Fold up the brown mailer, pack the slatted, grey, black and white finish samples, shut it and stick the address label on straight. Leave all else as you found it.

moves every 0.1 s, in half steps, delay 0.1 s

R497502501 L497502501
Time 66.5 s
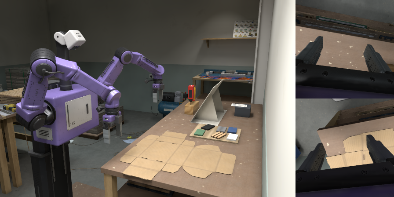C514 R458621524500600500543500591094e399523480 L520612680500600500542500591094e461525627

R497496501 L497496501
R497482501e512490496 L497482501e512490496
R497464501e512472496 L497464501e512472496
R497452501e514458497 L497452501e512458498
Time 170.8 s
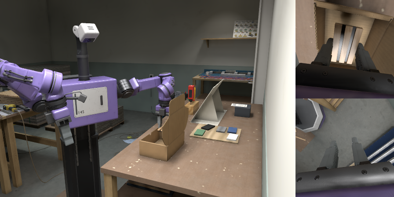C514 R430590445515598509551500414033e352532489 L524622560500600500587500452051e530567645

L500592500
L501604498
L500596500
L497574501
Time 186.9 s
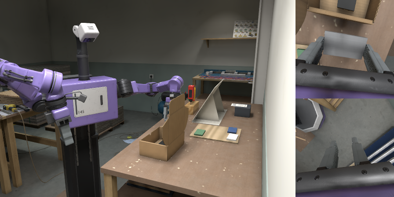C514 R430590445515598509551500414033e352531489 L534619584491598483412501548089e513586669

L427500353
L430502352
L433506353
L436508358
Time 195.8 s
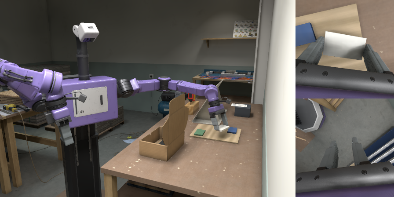C514 R430589445515598509551500414033e352531488 L604629588522592469417501444089e523582658

L344468546501590503500e432552568
L339472542501586503500
L338476539501584503500
L337478537501582503500
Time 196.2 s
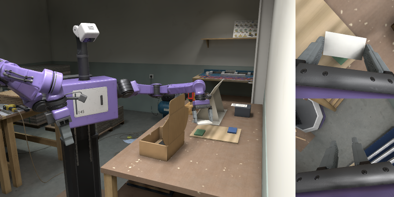C514 R430590445515598509551500414033e352531489 L578624595504593462400501493089e510591670

L339480527501580503500
L341482510501574503500
L354484472501556503500
L370486431501538503500
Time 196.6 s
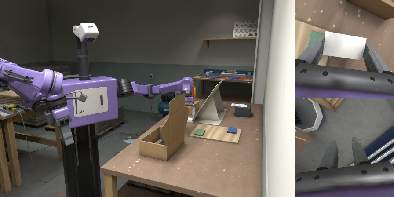C514 R430590445515598509551500414033e352531489 L551620599487593465407501537089e501593677

L391490395
L407494375
L419496367
L425498363
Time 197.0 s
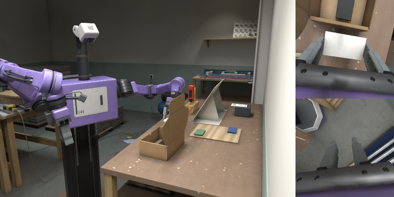C514 R430590445515598509551500414033e352531489 L533619582482593468412500548089e509591671

L430500361
L434502358
L437504359
L442508363
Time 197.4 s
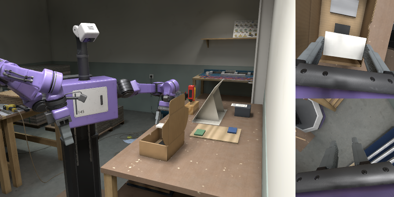C514 R430590445515599509551500414033e352531489 L522619557482593468412500548089e525578656

L451512384
L463514410
L476512447
L488506476
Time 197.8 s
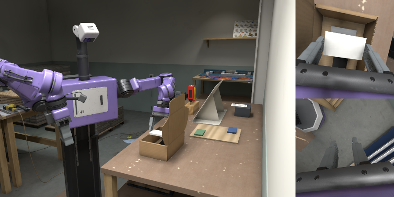C514 R430590444515598509551500414033e352531489 L514621540482593468412500548089e532566642

hold
hold
hold
L497526501
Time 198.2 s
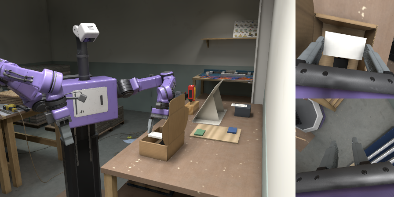C514 R430589445515598509551500414033e352531489 L513621537482593467412500548089e532564638

L497554501
L499584502
L499594502
L499584502498500499500e507522481
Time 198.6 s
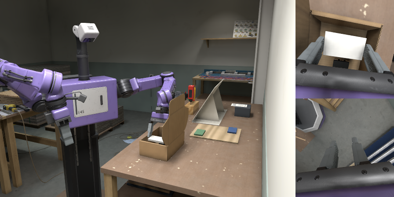C514 R430590445515598509551500414033e352531489 L513629536482593468412500548089e533565637

L499564502e506518485
L499536502
L499516502500500500510
hold
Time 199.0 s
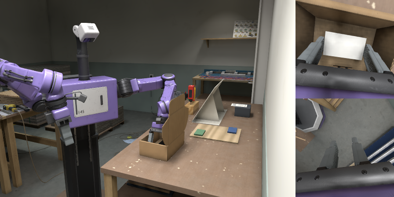C514 R430590445515598509551500414033e352531489 L513641536482593467412500548089e534568635

hold
hold
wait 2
L497466503
L497430503
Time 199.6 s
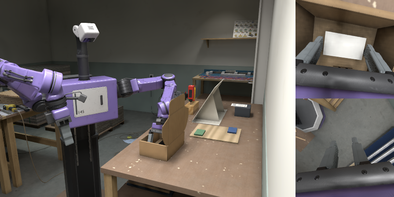C514 R430590445515598509551500414033e352531489 L513642536482593468412500548094e534568636

L495390502
L489372506
L473380513
L461404521
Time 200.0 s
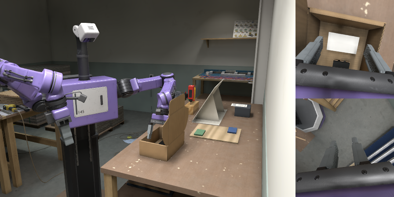C514 R430590445515598509551500414033e352531489 L513626537482593467412500548094e533566638

L467444519
L480474512
hold
hold
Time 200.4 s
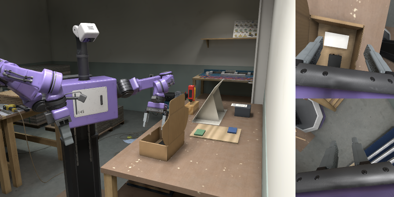C514 R430590445515598509551500414033e352531489 L508613540482593467412500548094e532564641

hold
B500500501
B499500508
B498500521
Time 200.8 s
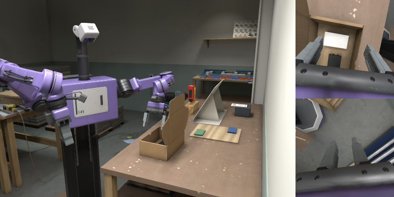C514 R430590445515598509551500414033e352531489 L508613540482593467412500548094e532564641

R500500504 L499500504 B497500537
L500500506 B496500551
R502498507 L501500509498500499500 B495500561
B494499568
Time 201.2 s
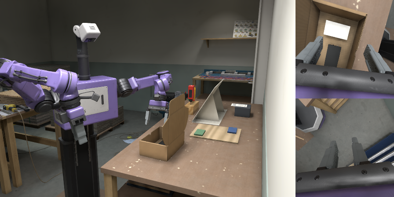C514 R447590450514598511561500421033e367531484 L513613553486593466407500537094e522565661

B494499572
R497500503 B494499573
B494499570
B494500564
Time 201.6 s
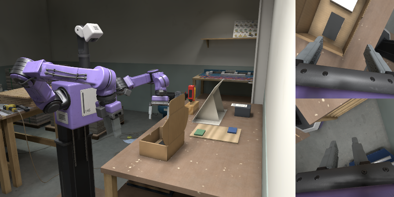C514 R475589465511598513577500436033e391531481 L517613581494593463401500517094e504565687

R501504496 B495500554
B497500543
B499500530
R499500497 L499500497 B500500515
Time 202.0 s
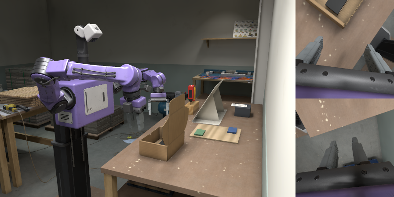C514 R492590479509598515585500448033e405532481 L517613599500593462400500502094e490565700

R495500496 L497500497
R495500496
hold
L501500498
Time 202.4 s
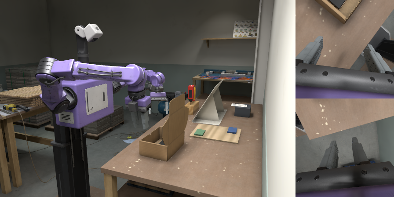C514 R494590480509598515586500449033e406532481 L517613600500593462400500501094e490564700

hold
hold
hold
hold
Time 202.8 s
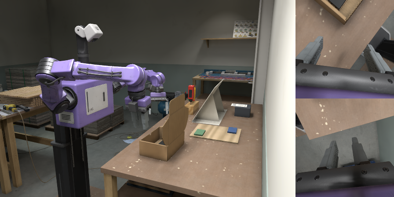C514 R494590480509598515586500449033e406532481 L517613600500593462400500501094e490564700

R514490514 L518494492493506502460
R532480534 L542486482488514504460
R557470563500498500500 L576476470476524506460
R580472585500496500500 L604470459469532507480
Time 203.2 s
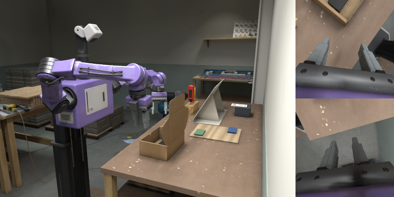C514 R497588483509598515586500449033e410530484 L521612598497591459400499506043e492563698

R594488600 L622462452462538509500
R597510603500496500500 L630458448460540510500
R583526589 L633456447457540511500
R563530568 L628458447458540509500
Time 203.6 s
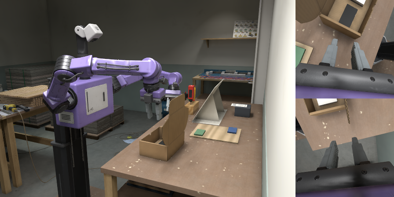C514 R512586499508599515587500451033e426532493 L541606590480580443404496528034e502560685

R536522540 L606462454463534507500
L581470463472526506500
L545480479483514504500
L519490490491506501500
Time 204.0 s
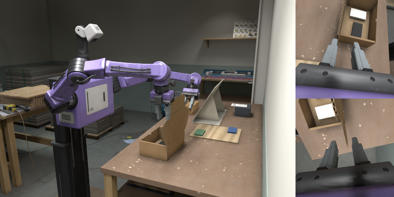C514 R519590506508599515587500452033e430533495 L559600583464566434412499547034e511561666

hold
hold
hold
hold
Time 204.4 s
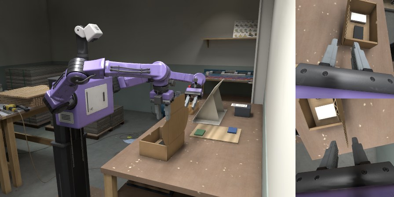C514 R519590507508598515587500452033e430533495 L561599582463564433412500548034e511562666

hold
L500498500
R501498498 L502498501
hold
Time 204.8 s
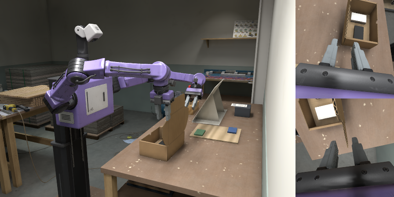C514 R519590506508598515587500452033e430533495 L561599582463564433412500548034e511562666

hold
hold
hold
R502522505500498500494 L491514486500500500494
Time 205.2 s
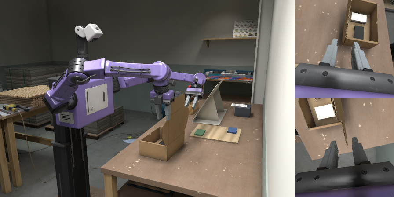C514 R519590506508598515587500451033e430533495 L561599582463564433412500548034e511562665

R505544509e507510498 L483528472
R506560511 L479540461502500501494
R507556509500500500494 L482538465
R506536507 L488524476
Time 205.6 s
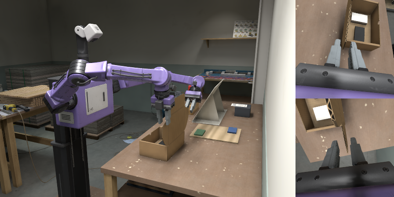C514 R520598508508599515588500452021e432536495 L558604577463564433412500548022e512563664

R502518505
L496502499
R499500502501500498494 L497500501498500499494
hold
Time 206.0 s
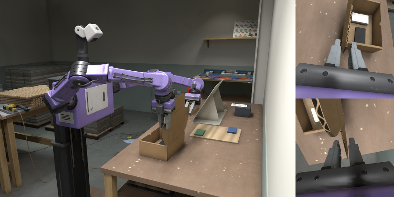C514 R520600508508598515588500452015e433536495 L557606576463564433412500548016e512564664

R501498498500500500495 L500500500500500500495
hold
R500498500500500500497 L500498500500500500497
hold
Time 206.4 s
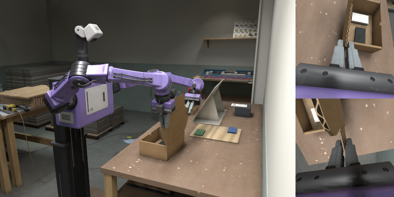C514 R520600508508598515588500452005e433536495 L557606576463564433412500548006e512564664

R499500502500500500497 L498500499500500500497
R498500499
hold
hold
R498500499500506500500 L497500501500494500500
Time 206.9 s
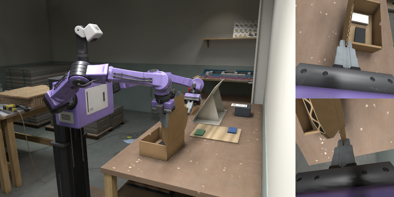C514 R520600508508598516588500452002e432536494 L557606576463564433412500548002e512564664

R497500501500514500504 L495500502500486500504
R491500505500532500500 L485502505500468500500
R487500510500548500500 L477502508501452498500
R481500516499568497500 L466504510501432498500
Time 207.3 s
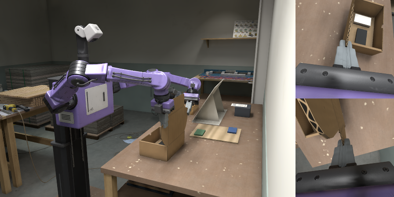C514 R519600509511598514579500439002e430535494 L555606576475564428406500533002e509564674

R479500520499580497500e467462506 L458504509499420497500
R483500521499580497500e471462514 L458504503499420497500
R486502520499572497500e479466520 L460504499499430497500
R491502518501566498500e487470523 L465504495498438499500e467470534
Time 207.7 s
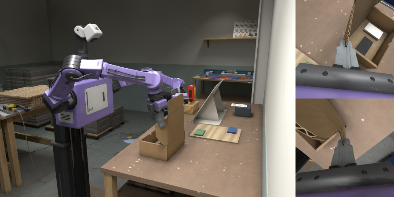C514 R516600513518598507544498410002e425529495 L548606577512563423401502487003e499563690

R493502519501562498500e490472524 L467504491498442499500
R493502519500560496500 L468506489496444499500
R493502519500558496500 L468508487496446499500
R492502520500558496500 L468508487497444497500
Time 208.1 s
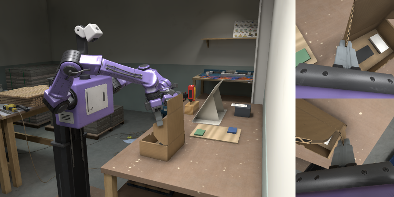C514 R515600516523597499510497401002e423524499 L543606576539561431412503453002e496557693

R492504525501566492500 L468510483493436495500
R493506529501574487500 L466512478490426494500
R490508530501574481500e492462564 L465516475485426490500
R488510530499568476500 L466520478482432486500
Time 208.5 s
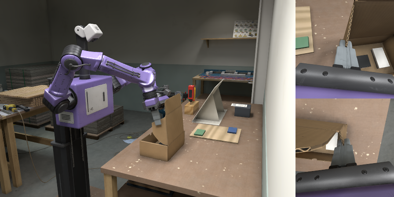C514 R513601521528595489468498405002e422518507 L537607573567554449438502421003e502552681

R483516528495550468500 L469524486478450479500
R477520525489534463500 L472530493477468471500
R470526521482514458500 L475536503478486463500
R469530520478502457500e468464625 L479540511479500460500
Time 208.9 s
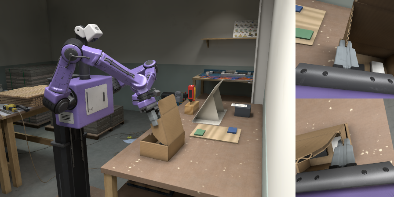C514 R510605525543587475447502416002e418511522 L532611572585534460458497409002e508549662

R468530515475494460500e475476640 L481540514484506459500
R471530514475492464500e484494644 L486536514487508463500
R475526509481492473500 L490530509490508470500
R483520504488494482500 L493522506495506479500
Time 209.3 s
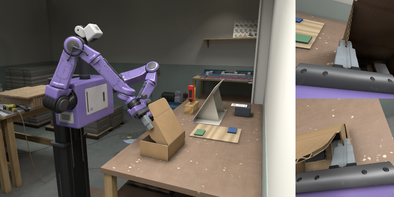C514 R505610527562571466451501413002e415508545 L529617574588509454453498411002e511552649

R492510503494496489500 L497512503498504488500
R499504502498498495500 L499508502
hold
hold
